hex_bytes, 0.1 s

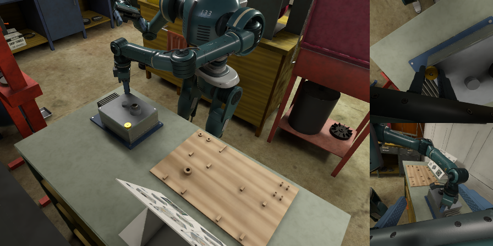R -222 453 1121, 41 25 -87, -77 -41 -48, 110. L -245 679 937, 0 100 0, 14 0 -99, 26. Base. Camera 800, 2 69 73, 100 -3 0

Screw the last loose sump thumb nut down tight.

8008008008008008000008008008007FF7FEA45CB9800800800
